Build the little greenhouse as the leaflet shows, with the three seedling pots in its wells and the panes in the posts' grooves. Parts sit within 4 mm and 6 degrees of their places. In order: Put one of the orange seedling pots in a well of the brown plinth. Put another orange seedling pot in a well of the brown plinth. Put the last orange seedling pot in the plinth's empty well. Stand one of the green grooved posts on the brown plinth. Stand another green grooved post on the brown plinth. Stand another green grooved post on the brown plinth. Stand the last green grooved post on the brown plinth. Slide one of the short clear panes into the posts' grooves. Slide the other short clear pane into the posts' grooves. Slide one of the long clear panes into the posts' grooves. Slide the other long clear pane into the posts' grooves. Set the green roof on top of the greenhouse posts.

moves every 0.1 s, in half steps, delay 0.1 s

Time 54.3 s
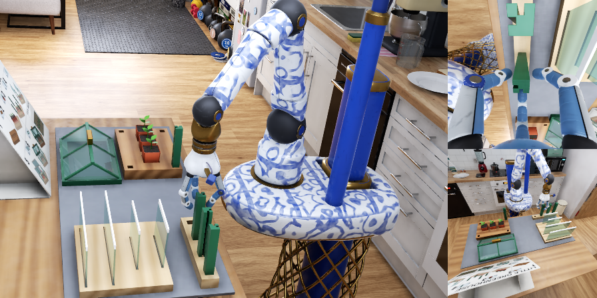C527 R506712587500600499404501528040t500472646i524514646m476514646e551599634

R501520501t500499500i500500501m501500500e497504486
Rt500503499i497498499m503498499
Rt500499501i503502502m498501502
Rt500501501i499499501m500500501
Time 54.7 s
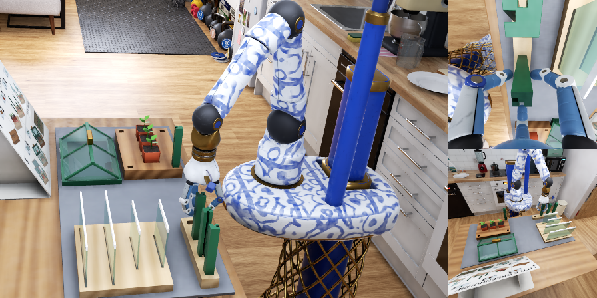C527 R507716587500600499404500528033t500474646i521512646m479512645e550600631

Rt500503501i498499501m502499501
Rt500505500i496498500m504498500
Rt500505500i495497500m504498500
Rt500505500i495497500m504498500
Rt500505500i495497500m504498500
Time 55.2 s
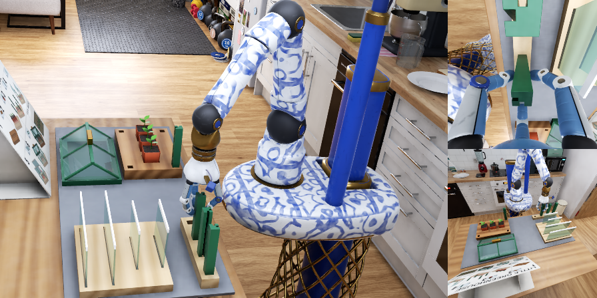C527 R507715587500600498404500528027t500478647i518511647m481511647e550600631

Rt500500499i500500499m504497500
Rt500499499m504497500
Rm504497500
Ri500499500m505498500
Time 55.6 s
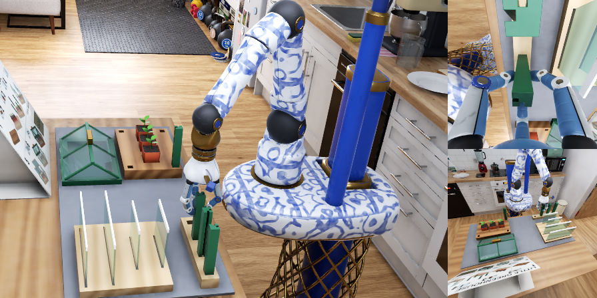C527 R507715587500600498404500528023t500479647i517511647m486508647e550600631

Rm505498500
Rm505498500
Rm505497500
Rm505497500
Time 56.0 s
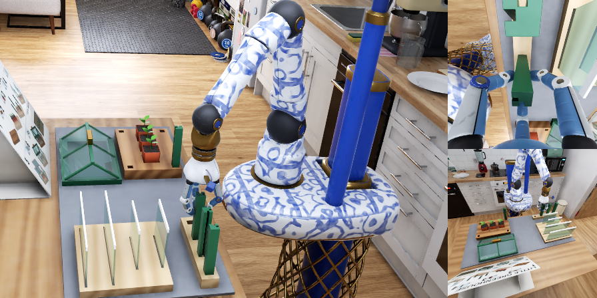C527 R507715587500600498404500528019t500478646i518511647m491506647e550600631

Ri498499499m501499499
Rt500504498i494496497m504497496
Rt500507497i490494495m507496494
Rt500509497i489493495m509495494
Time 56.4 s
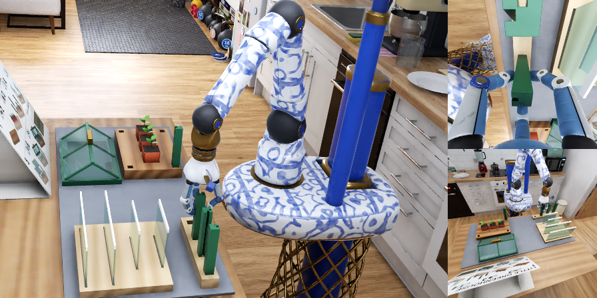C527 R507715587500600498404500528015t500479646i517510646m495503646e550600631

Ri491493495m507496496
Rt500505499i495495498m502499499
Ri496494497
Rt500505498
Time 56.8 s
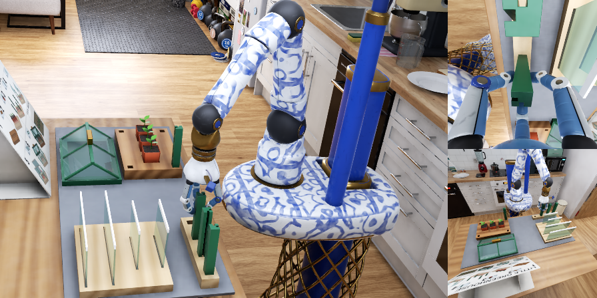C527 R507716587500600498404500528011t500480646i515510646m497501644e550600631

Ri496493497
R500496500
R500482500
R499466501
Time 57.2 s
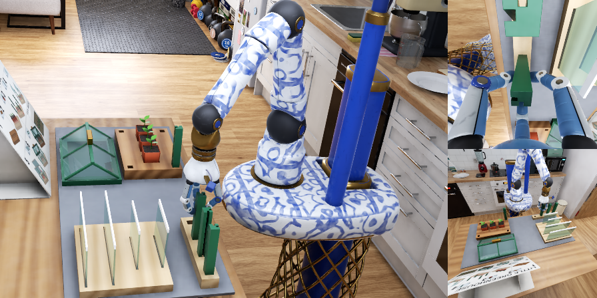C527 R507715587500600498404500528012t500480646i515510646m497501644e551599632

R499452501
R496444504
R486452520
R473468541t500507497i494492497m503498499
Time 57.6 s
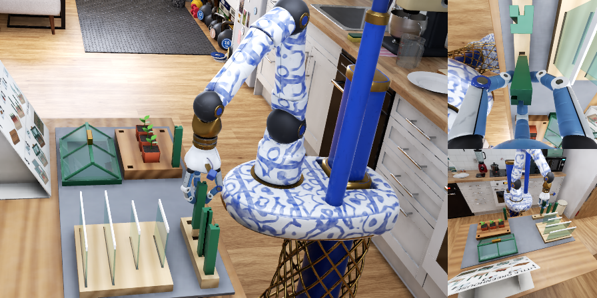C527 R506706587500600498404500528012t500480646i515510646m497501644e554598636

R461482562501498499500i494491496m503498498
R451490578
R445496584t500508497i493491496m503498498
R444500585t500508496i492491495m503498498
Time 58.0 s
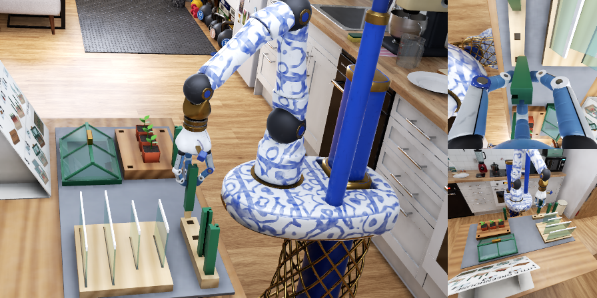C527 R497701602501600498404501527011t500480646i516509646m498501644e555597642

R445502587501498501500
R445502587
R444502585
R445504584
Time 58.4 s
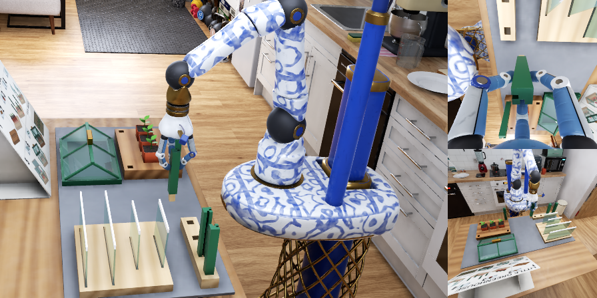C527 R487701619500600498403501526011t500480646i516509646m498501643e552597643

R445504584
R447502585501498501500
R445502587
R445502584
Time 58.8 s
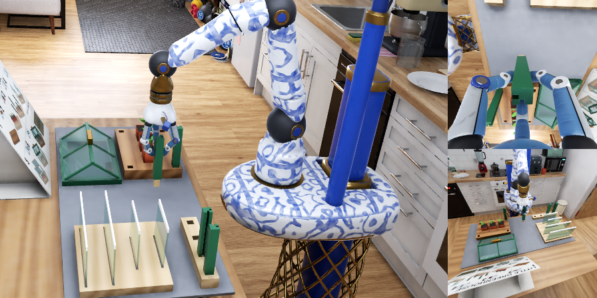C527 R473702640500600499403500525011t500480646i516509646m498501643e542600643

R445504584
R447504582i493491496m501500500
R448506581501498501500i492490495m502499499
R451508578
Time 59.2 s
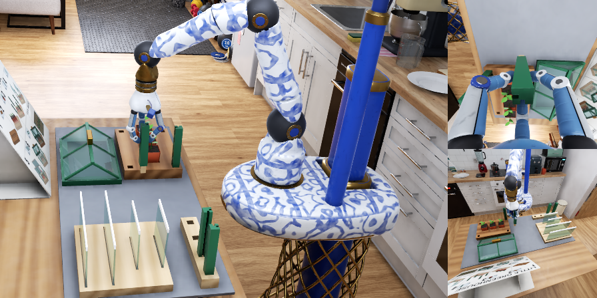C527 R463703656500600499403501525011t500480646i516509646m498501644e534602644

R465510558t500508496e458522503
R478512537e470516499
R489508514e484508501
hold
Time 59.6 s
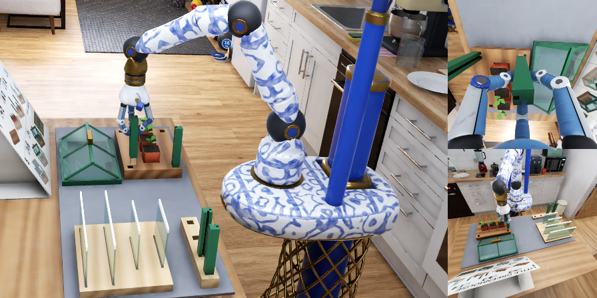C527 R455705669500600499403500524011t500480645i516509646m498501644e524607646

hold
hold
R500500503497504503500
R501500504493508504500
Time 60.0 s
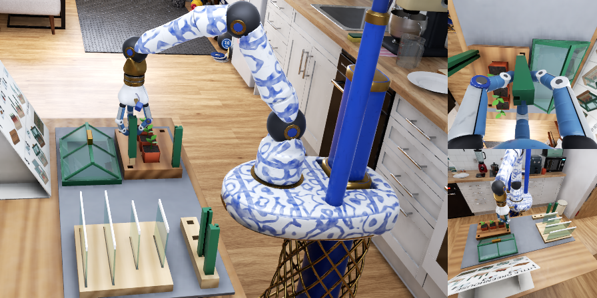C527 R455705669499600499403500524011t500480645i516509646m498501644e524607646

R501500504492508503500
R501502504493506501500
R501504501496504501500
R501506501
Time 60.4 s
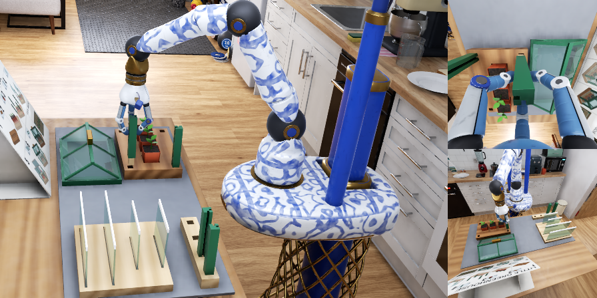C527 R455706670497600494404499529011t500480645i516509646m498501644e524607647

R500506500
R500506500i492489494m501499499
hold
hold
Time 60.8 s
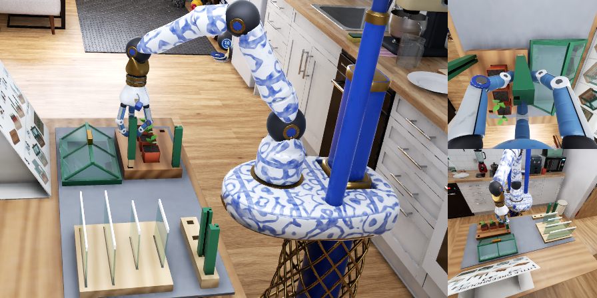C527 R455707670497600494405499530011t500480645i516509646m498501644e524607648

hold
R500504500
R500510500
R500520500
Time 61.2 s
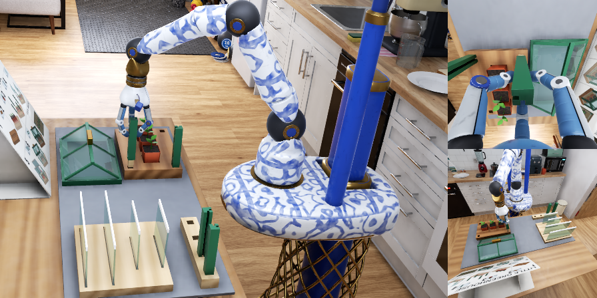C527 R455707670497600494405499530011t500480645i516509646m498501644e524607648

R500528500
R500530500
R501526499
R501516499t500508497m501500500
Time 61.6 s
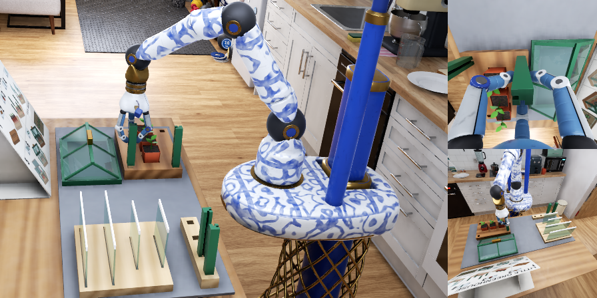C527 R455713670497600494405499530011t500480645i516509646m498501644e521609648

hold
hold
Rt500504499i496495498m501500500
Rt500500499i500500501m500500499
Rt500499500i501500500m499500500
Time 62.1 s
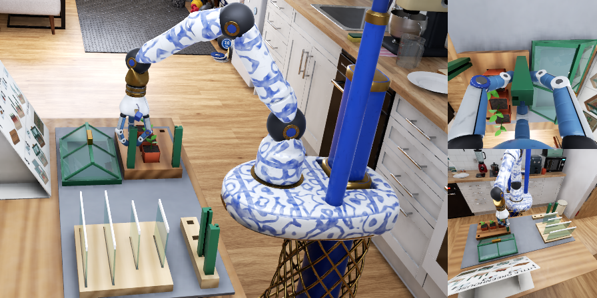C527 R455715670497600494405499530011t500480645i516509646m497501644e520609648

Rt500498500i501500500m498501500
Rt500498500i502500499m497501500
Rt500497500i502501499m497502500
Rt500493500i507503499m489507501
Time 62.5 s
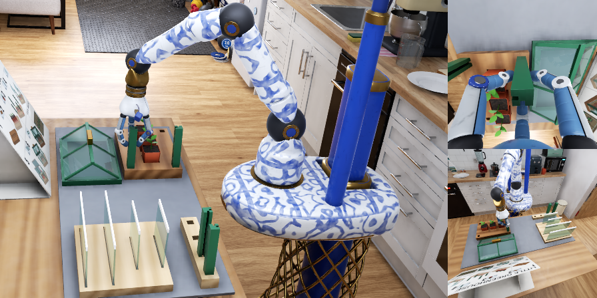C527 R455715670497600494405499530015t500478646i517510646m496502644e520609648

Rt500494501i506503500m484510502
Rt500496501i504502501m485509502
Rt500500501m490506502
Rt500502500m495503501
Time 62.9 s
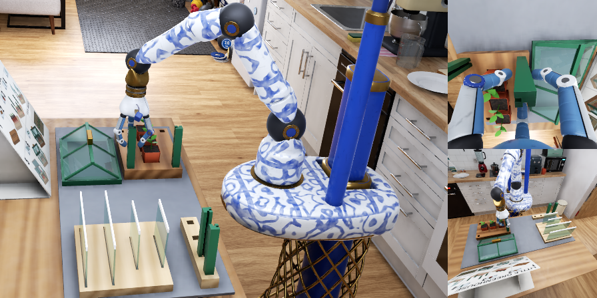C527 R455715670497600494405499530036t500471646i523513646m481511646e520609648

hold
hold
R500486500t500498500i502501500m497502500
R499470501
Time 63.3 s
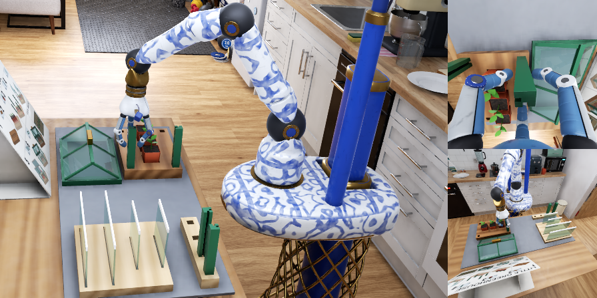C527 R455715670497600494405499530037t500473646i523513647m478513646e520609648

R500450500
R500434500
R500426500
R503430497
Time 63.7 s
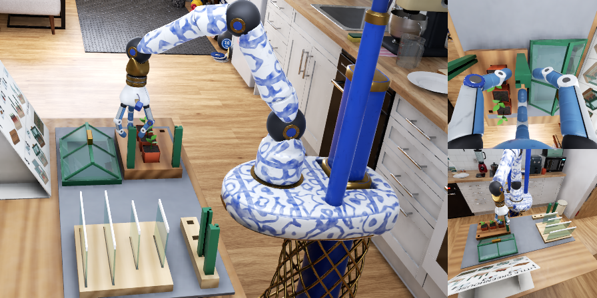C527 R455705670497600494405498530042t500471646i525514647m475514646e525606648

R510446482
R520466463501500499500
R531478443
R541486431501500499500
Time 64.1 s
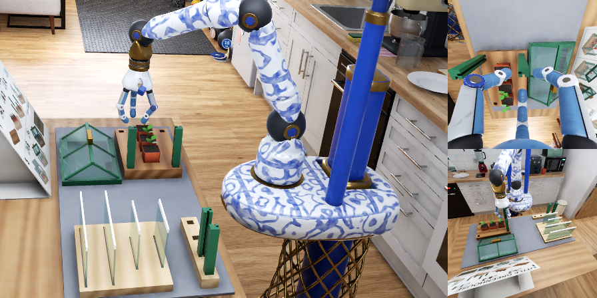C527 R458692664497600495405498530042t500471646i525514647m475514646e535602647

R543490425
R543494422501500499500
R545498421
R545502423500500497500
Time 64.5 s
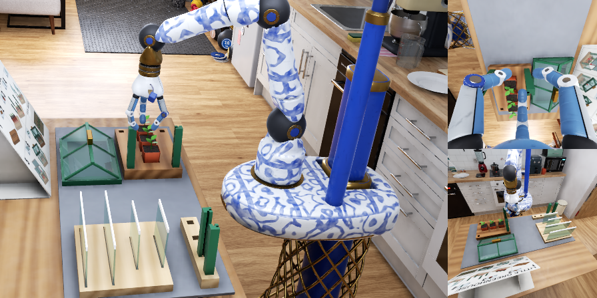C527 R466691650497600496405498530042t500471646i525514647m475514646e544599646

R543502425500500497500
R542502423501500499500
R545504421
R545504421500500497500
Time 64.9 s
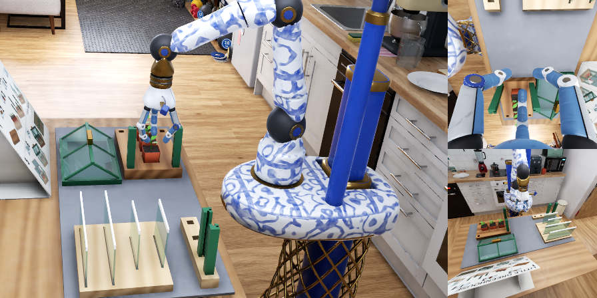C527 R477691631497600497405498530042t500471646i525514647m475514646e553597646

R543504422
R545506423
R546506422501500499500
R543506422
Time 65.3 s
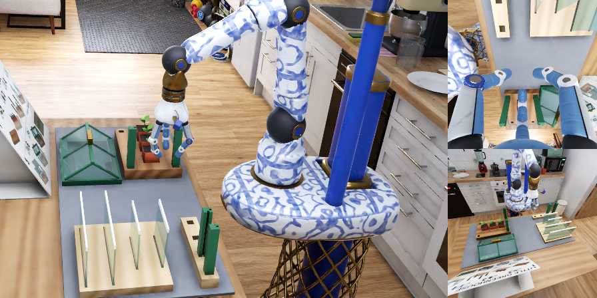C527 R485693616498600497405499530042t500471646i525514647m475514646e555597645

R542506423
R543506425
R545506423501498499500
R545508421
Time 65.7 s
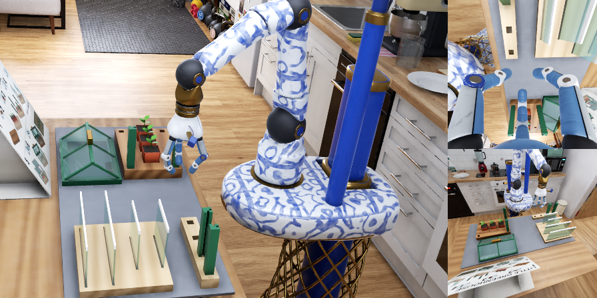C527 R495694599499600498405499530042t500471646i525514647m475514646e555597642

R543508419
R543506425499500499500
R541506428
R536508435
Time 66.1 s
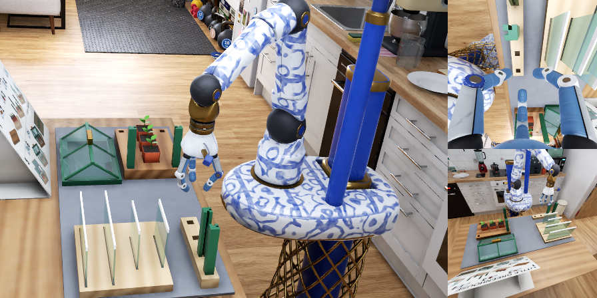C527 R504695581499600500404499529042t500471646i525514647m475514646e554598636

R528506452500500500500
R520506469
R508504486499500499500
R501500496
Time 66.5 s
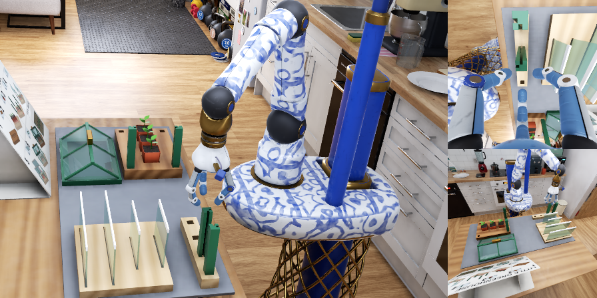C527 R511697570500600500404499529042t500471646i525514647m475514646e552600630

hold
hold
R499522501
R499548501
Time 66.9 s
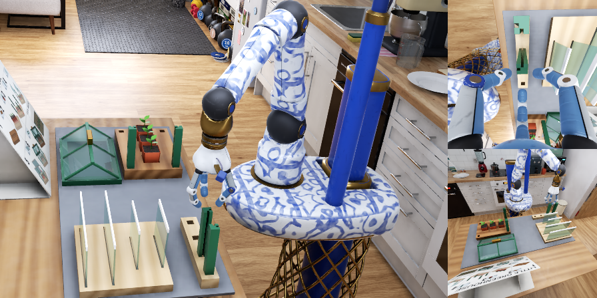C527 R511697570500600500404500530042t500471646i525514647m475514646e552600631

R500566503500498500500
R500570503t500502500i498499500m502499500
R500558503i496498499m503498499
R500540500499498501500t500506498i492496497m507496497
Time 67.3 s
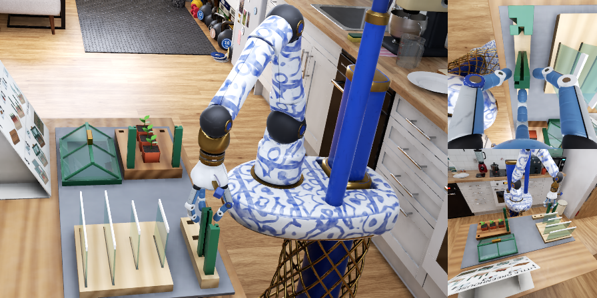C527 R511710570500600500404500529041t500471646i525514647m475514646e548602626

R500518500t500501500i499500500m501500500
Rt500503499i496498499m503498499
Rt500499501i503502502m497501502
R500500500t500501500i498499500m501499500
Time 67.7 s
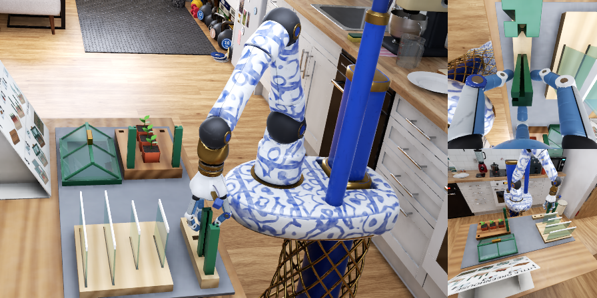C527 R511715570500600499404500528033t500475646i521512646m479512645e547603623

Rt500500501i501500501m499500501
Rt500503501i497498501m503499501
Rt500503501i497498501m503499501
Rt500505500i496498500m503498500
Rt500505500i495497500m504497500
Rt500506500i495497500m504497500
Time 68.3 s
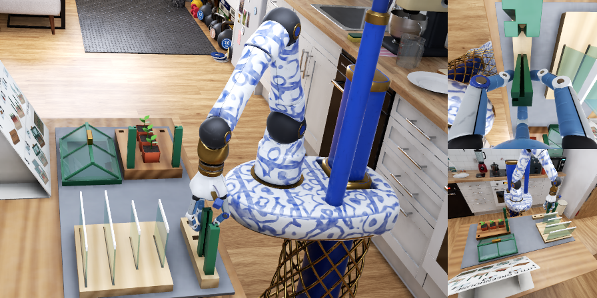C527 R511715570499600499404500528027t500478647i518510647m481511647e547603623

Rt500500499i500499500m504498500
Rt500499499i500499499m505498500
Rm505498500
Rm504497500
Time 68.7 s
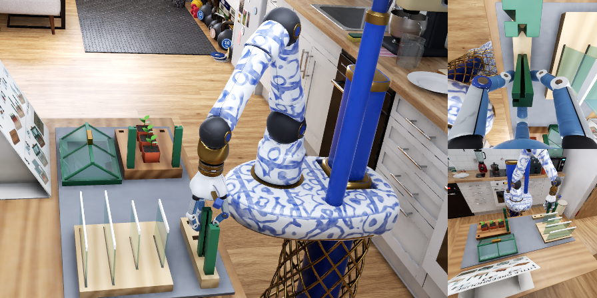C527 R511715570499600499404500528023t500479647i517511648m485508647e547603623

Rm505497500
Rm505497500
Rm505497500
Rm505497500
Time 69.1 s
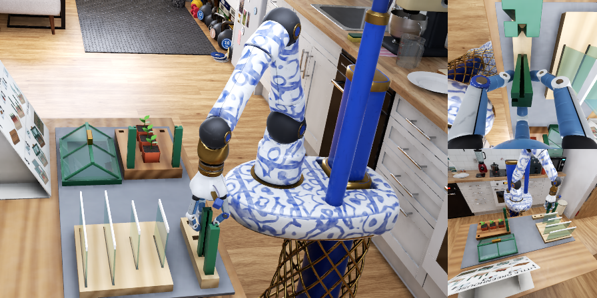C527 R511715570499600499404500528019t500478647i517510647m491505647e547603623

Rt500502500i497498499m502499499
Rt500505498i493495497m505497496
Rt500508497i489493495m508495494
Rt500509496i489492494m508495494
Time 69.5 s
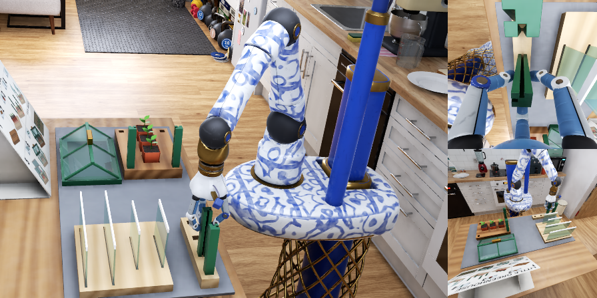C527 R511715570499600499404500528014t500479647i516510647m495503646e547603623

hold
Rt500506498i494494497m503499499
Ri495494497
hold
R500496500i495493497m503498498
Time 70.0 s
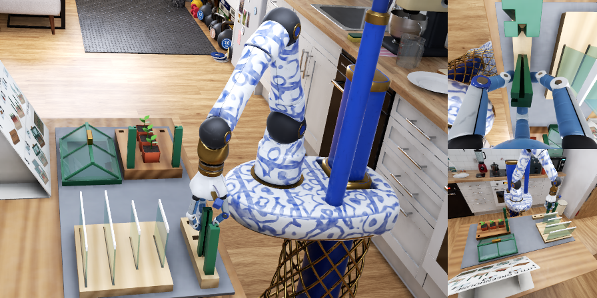C527 R511715570499600499404500528011t500480646i514510646m497502645e547603623

R500476500
R499450501
R497426503
R494418509t500507497i494492496
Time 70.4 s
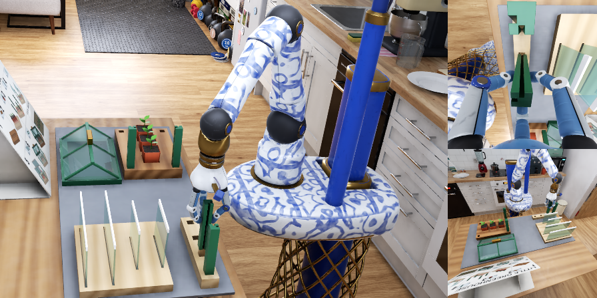C527 R511708570499600499404500528011t500479647i515510647m497501645e549601626

R482430538t500508497i493492496m504498498
R466448574501500499500t500509496i492491495m505497497
R455468599t500510496
R451480609501498499500i491490495
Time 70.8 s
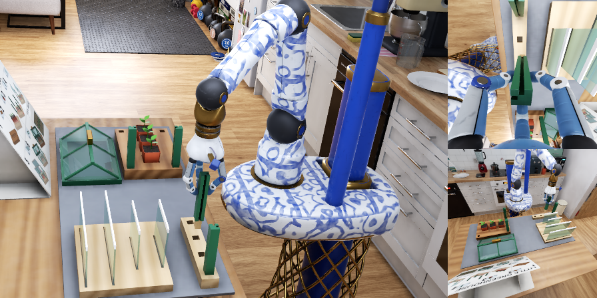C527 R505694581500600499404500528011t500480646i515510646m498501644e554598636

R448486612i491490494
R447488616t500509496
R447490616
R448490615
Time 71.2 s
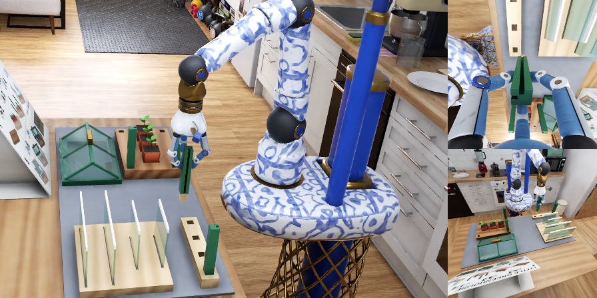C527 R495691606500600499404501527011t500480646i514509646m498501644e558597645

R447488616501498501500
R447488616
R448490615503498500500i492489494m504497497
R447490616
